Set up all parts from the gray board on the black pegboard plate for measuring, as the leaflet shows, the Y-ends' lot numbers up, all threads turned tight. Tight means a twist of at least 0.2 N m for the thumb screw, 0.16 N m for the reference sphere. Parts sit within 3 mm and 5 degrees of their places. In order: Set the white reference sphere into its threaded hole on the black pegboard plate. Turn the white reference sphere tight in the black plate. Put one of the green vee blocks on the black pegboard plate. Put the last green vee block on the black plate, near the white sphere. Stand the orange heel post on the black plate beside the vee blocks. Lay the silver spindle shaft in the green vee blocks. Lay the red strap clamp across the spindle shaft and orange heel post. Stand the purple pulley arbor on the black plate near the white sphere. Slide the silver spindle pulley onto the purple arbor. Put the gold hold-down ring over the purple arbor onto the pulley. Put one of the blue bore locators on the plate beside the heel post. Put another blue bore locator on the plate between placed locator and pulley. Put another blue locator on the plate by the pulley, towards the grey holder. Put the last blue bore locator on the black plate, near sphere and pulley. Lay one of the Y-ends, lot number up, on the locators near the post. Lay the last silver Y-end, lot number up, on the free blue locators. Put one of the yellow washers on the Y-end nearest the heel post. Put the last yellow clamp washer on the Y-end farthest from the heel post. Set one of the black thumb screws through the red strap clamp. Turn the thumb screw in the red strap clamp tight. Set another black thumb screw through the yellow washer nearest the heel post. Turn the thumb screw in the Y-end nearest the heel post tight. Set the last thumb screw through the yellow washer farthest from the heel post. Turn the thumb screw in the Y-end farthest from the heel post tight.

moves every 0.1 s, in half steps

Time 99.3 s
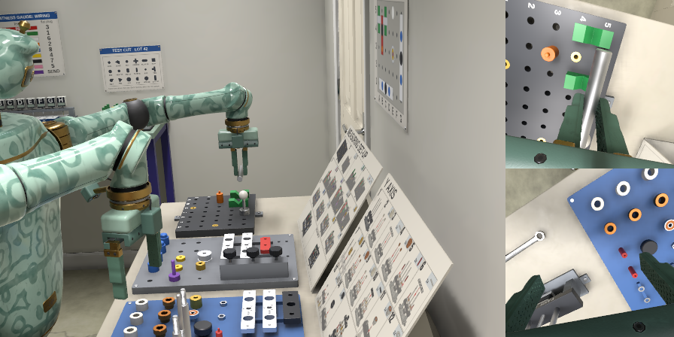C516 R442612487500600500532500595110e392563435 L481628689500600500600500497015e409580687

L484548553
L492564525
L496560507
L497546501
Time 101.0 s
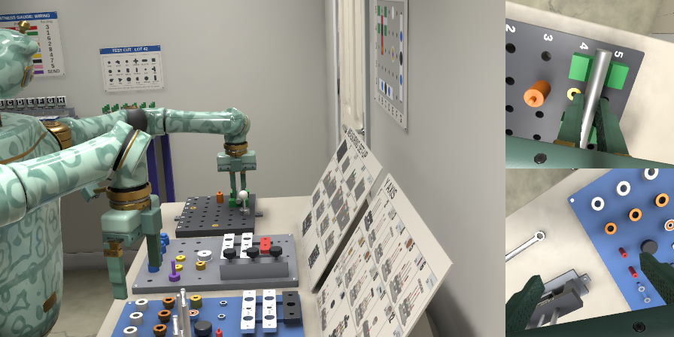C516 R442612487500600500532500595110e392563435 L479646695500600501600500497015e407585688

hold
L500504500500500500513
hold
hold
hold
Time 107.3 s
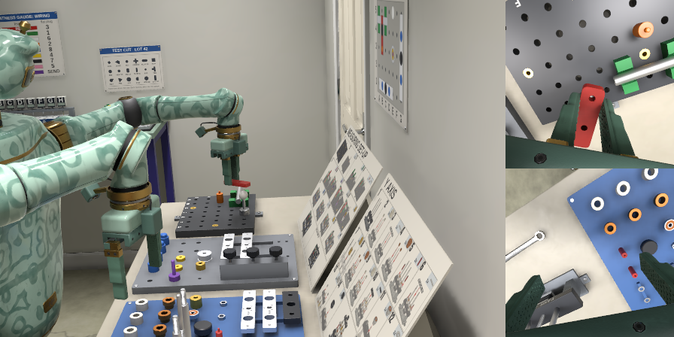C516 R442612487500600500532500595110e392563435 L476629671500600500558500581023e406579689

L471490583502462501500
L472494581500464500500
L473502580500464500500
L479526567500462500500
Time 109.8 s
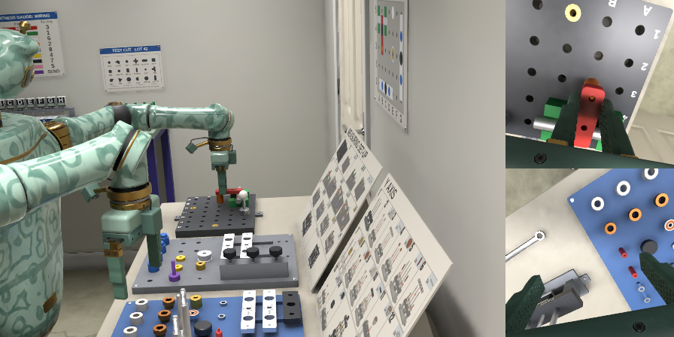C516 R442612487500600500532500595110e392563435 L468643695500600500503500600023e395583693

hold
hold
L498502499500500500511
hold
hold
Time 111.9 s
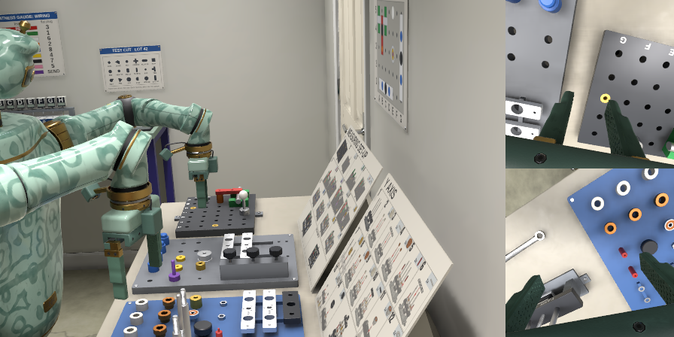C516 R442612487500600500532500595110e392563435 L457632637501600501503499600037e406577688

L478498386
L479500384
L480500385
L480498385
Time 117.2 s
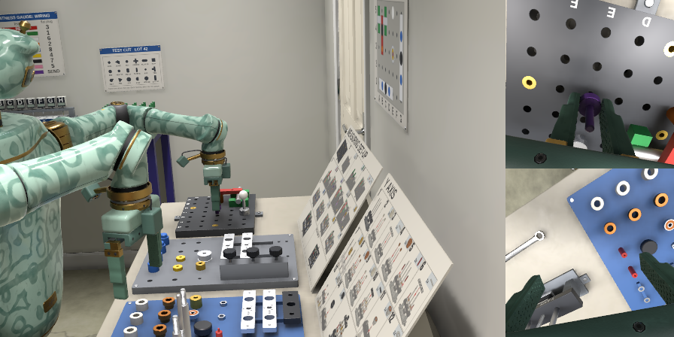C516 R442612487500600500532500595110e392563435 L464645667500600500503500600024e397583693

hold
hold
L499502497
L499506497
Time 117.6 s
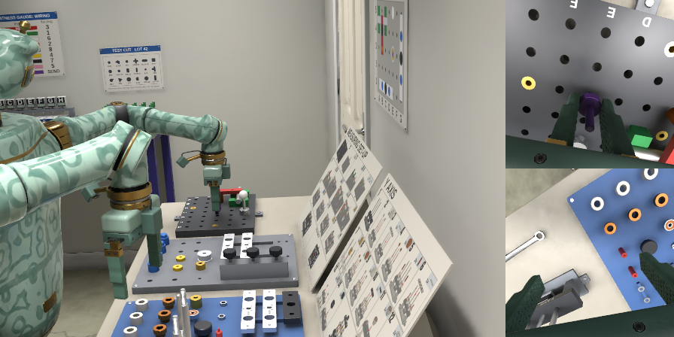C516 R442612487500600500532500595110e392563435 L464645667500600500503500600024e397583693

L499506497
L498504499
L500502500
L499500502
L499500502
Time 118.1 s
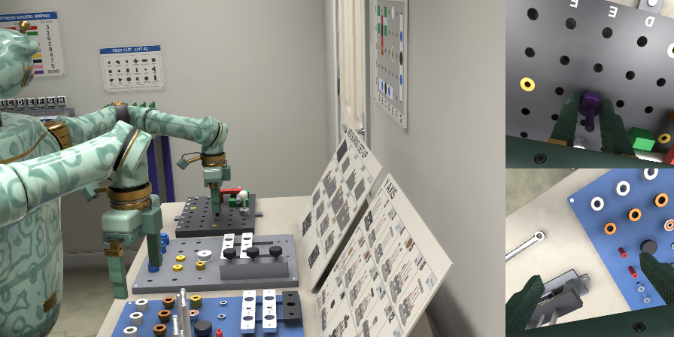C516 R442612487500600500532500595110e392563435 L464646667500600500503500600024e397583693

L497500501
L498502499
L498504499
L500510500
L500516500
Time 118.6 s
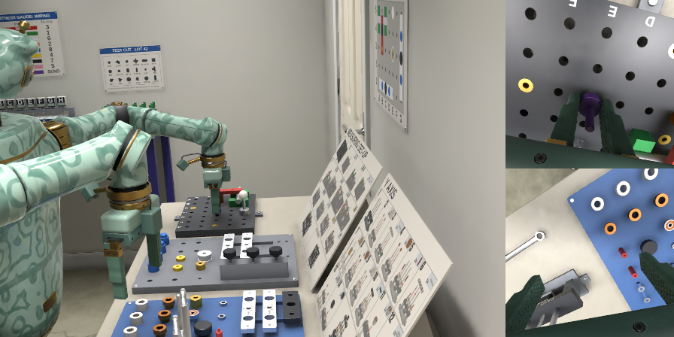C516 R442612487500600500532500595110e392563435 L464648667500600500503500600024e397583693

L498516499
L498510499
L498506499
hold
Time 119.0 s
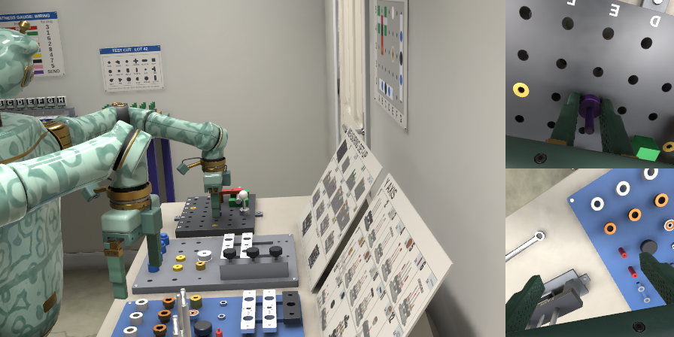C516 R442612487500600500532500595110e392563435 L464650667500600500503500600024e397583693

hold
hold
L500498500500500500513
hold
hold
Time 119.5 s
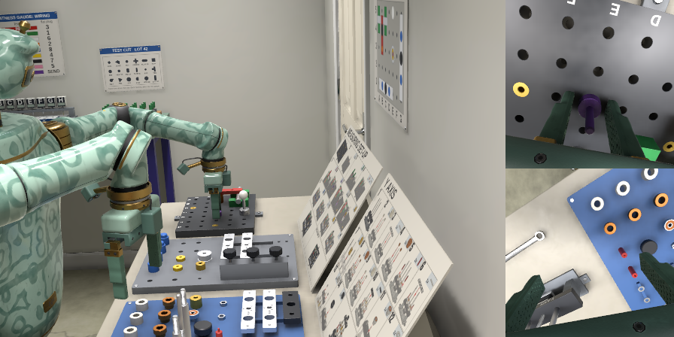C516 R442612487500600500532500595110e392563435 L464650667500600500503500600037e398583693

hold
L498496499
L498482499
L498464499
L498442499
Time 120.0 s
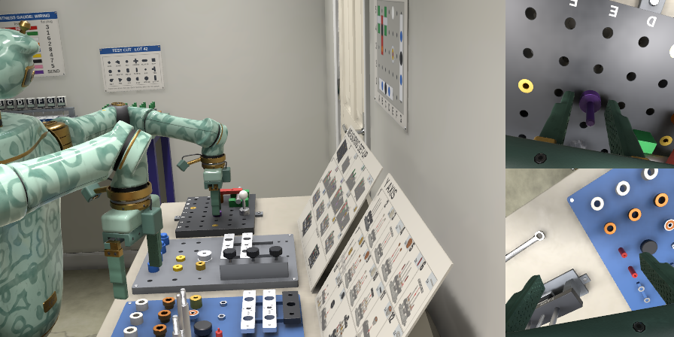C516 R442612487500600500532500595110e392563435 L464646666500600500503500600037e397583693

L498430492500500500507
L497444458
L495468422
L495490399e543484484
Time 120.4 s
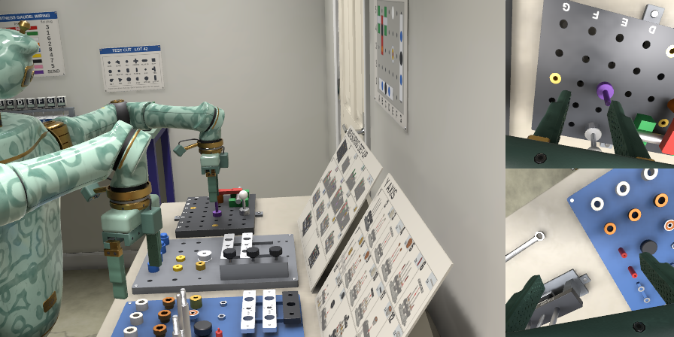C516 R442612487500600500532500595110e392563435 L463635658500600500503500600044e399581692

L493502391e552484475
L493508388e557484471
L493510388
L493508388
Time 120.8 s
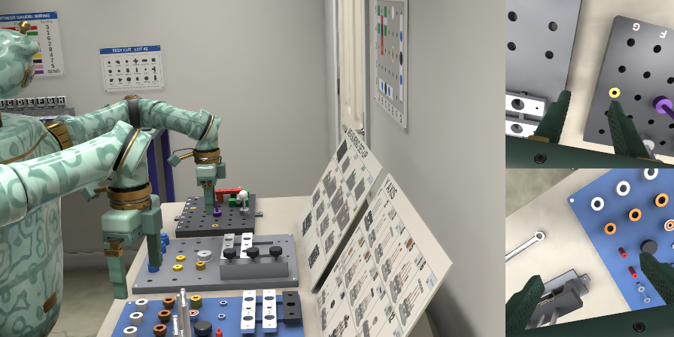C516 R442612487500600500532500595110e392563435 L462636634500600501503499600044e411577686

L493508388
L493510388
L494510386
L493510388
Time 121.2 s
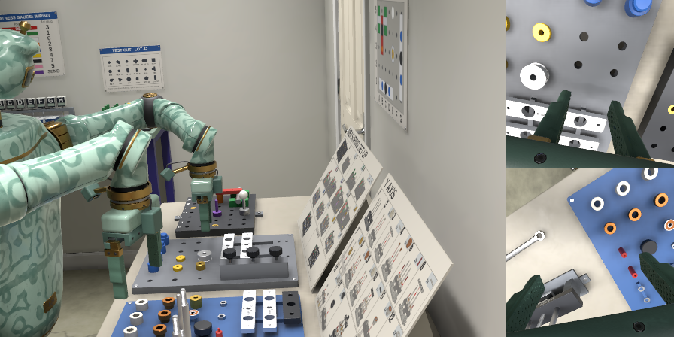C516 R442612487500600500532500595110e392563435 L461638614500600501503499600044e426575673

L494512398
L496524430
L498532461
L498522487
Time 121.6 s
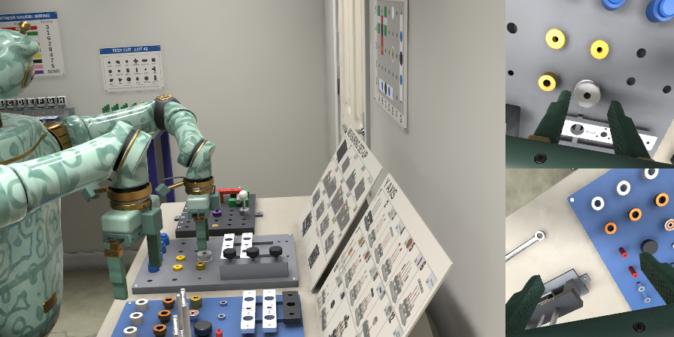C516 R442612487500600500532500595110e392563435 L460643594500600500503500600044e436576662

hold
L500500500498500499500
hold
hold
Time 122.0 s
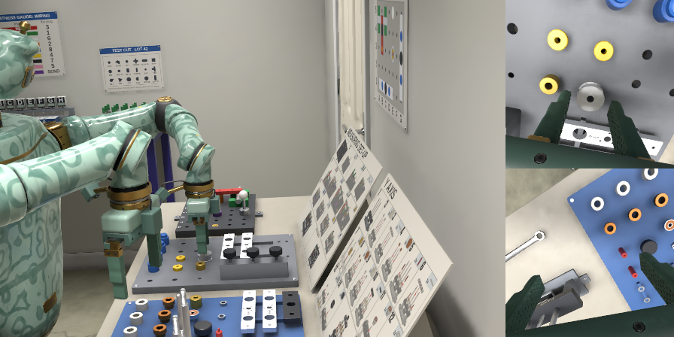C516 R442612487500600500532500595110e392563435 L460644594500600500503500600044e436577662

L499514502
L499528502
L499532502
L500526500
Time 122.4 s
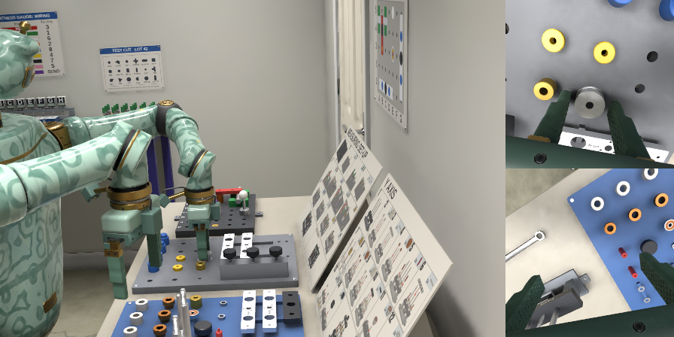C516 R442612487500600500532500595110e392563435 L460649594500600500503500600044e436579662

L500514500
hold
hold
L498500499501500498460
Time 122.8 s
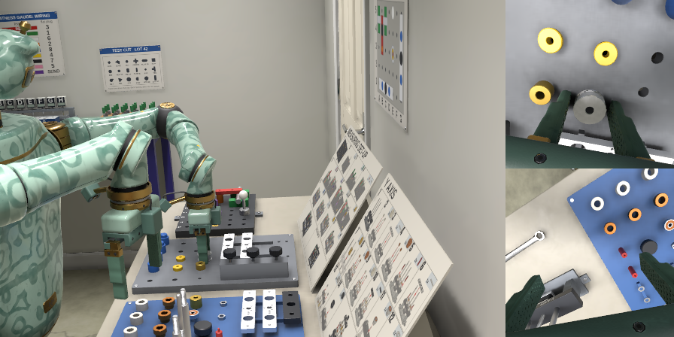C516 R442612487500600500532500595110e392563435 L460651594500600500503500600044e436580661

L498500499501500498460
L500498500500500500461
L499498502
L499496502
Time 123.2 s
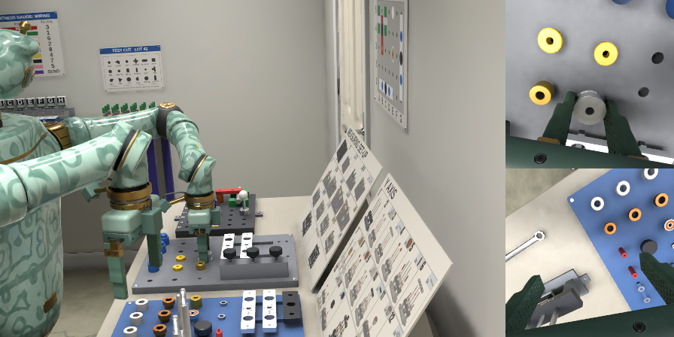C516 R442612487500600500532500595110e392563435 L460651594501600500503500600033e436580661

L500486500
L501472503
L500460523
L500456547
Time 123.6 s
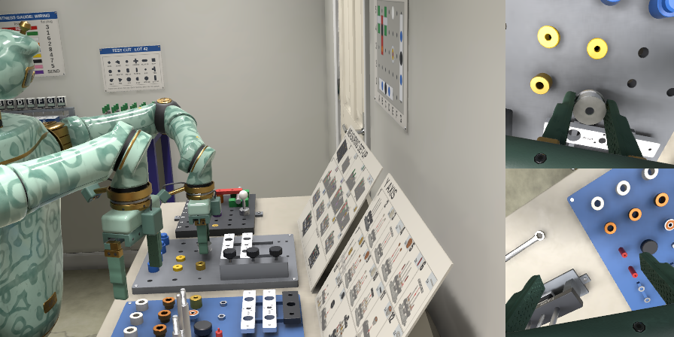C516 R442612487500600500532500595110e392563435 L460645598501600500503500600033e435578663

L502464574
L504476591
L505484601
L504486603
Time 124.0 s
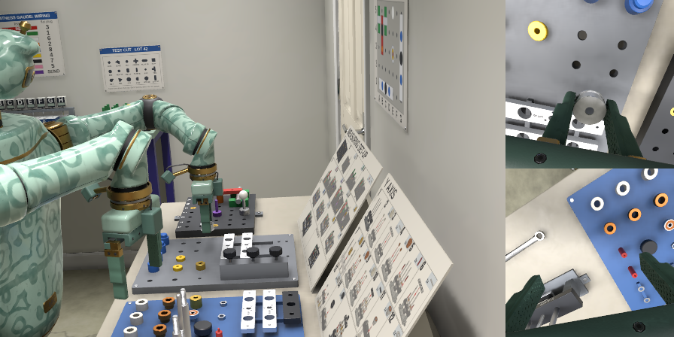C516 R442612487500600500532500595110e392563435 L461640617501600499503501600033e424577676

L504484603
L506484602
L506484602
L505484601
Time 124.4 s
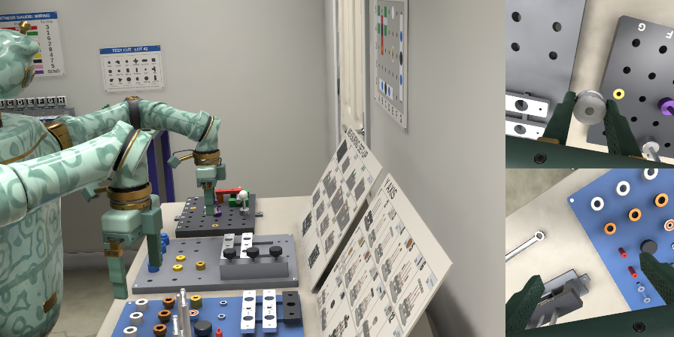C516 R442612487500600500532500595110e392563435 L462636639501600500503500600033e410579687

L505484601
L505484601
L506486599
L505492592
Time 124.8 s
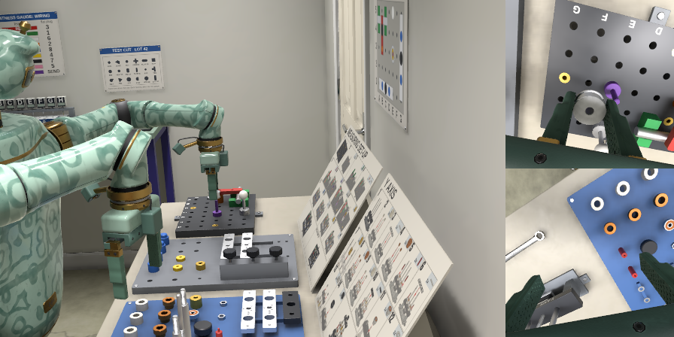C516 R442612487500600500532500595110e392563435 L464634660500600500503500600033e399580692

L504510563
L502522532
L498518511
L499506502
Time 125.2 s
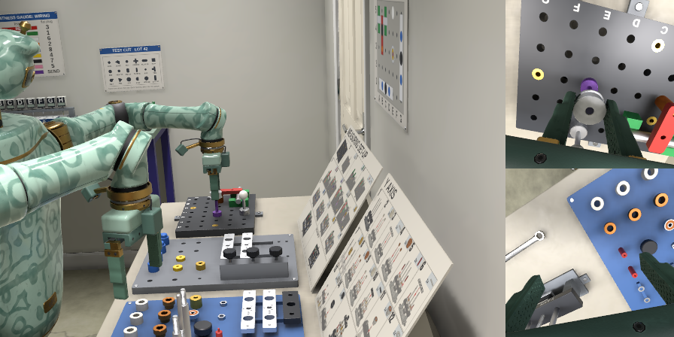C516 R442612487500600500532500595110e392563435 L464637667500600500503500600033e396582693

hold
hold
L498504499
L498508499
L499508497
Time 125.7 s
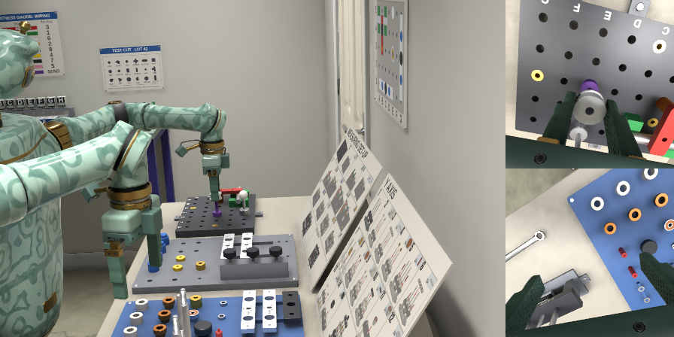C516 R442612487500600500532500595110e392563435 L464638667500600500503500600033e396582693

L501504498
L500502500
L499500502
hold
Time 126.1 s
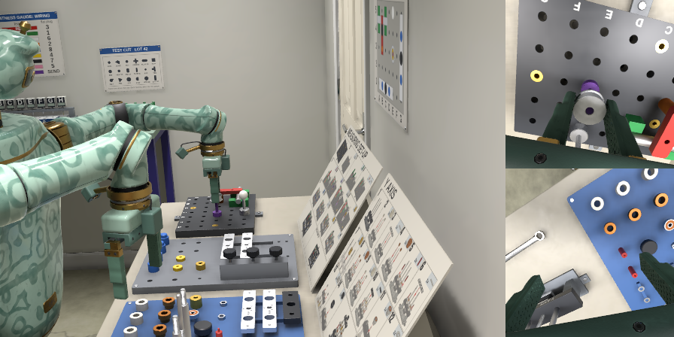C516 R442612487500600500532500595110e392563435 L464639666500600500503500600033e396582693

L497500501
hold
L498504499
L500504500
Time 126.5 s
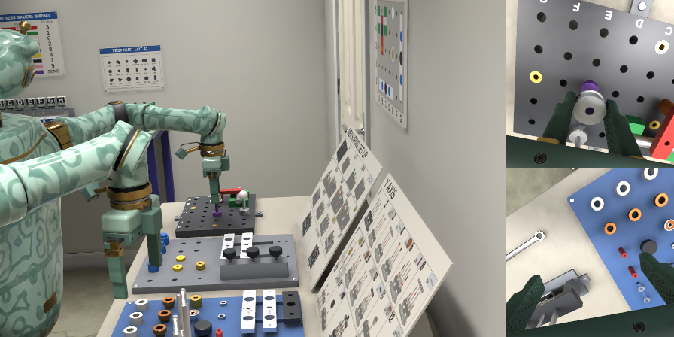C516 R442612487500600500532500595110e392563435 L464639667500600500503500600033e396582693

L500504500
L500502500
hold
hold
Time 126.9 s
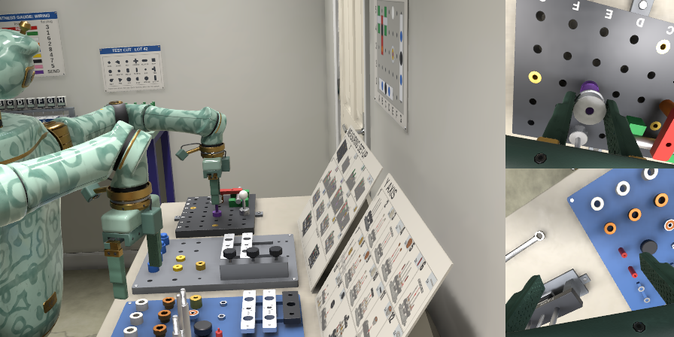C516 R442612487500600500532500595110e392563435 L464640667501600500503500600033e396582693

L498514499
L498528499
L499534502
L499530502
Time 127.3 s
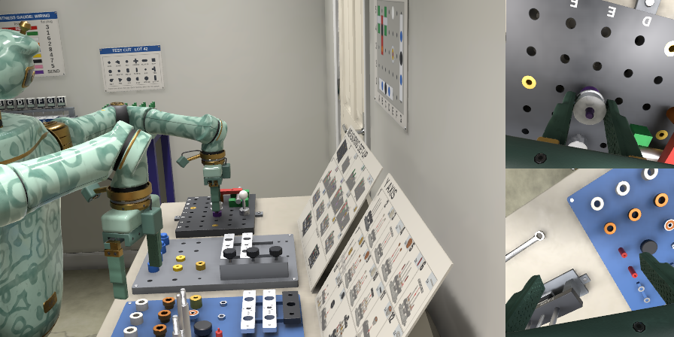C516 R442612487500600500532500595110e392563435 L464646667500600500503500600033e397583693

L498518499
L500506500500500500511
hold
hold
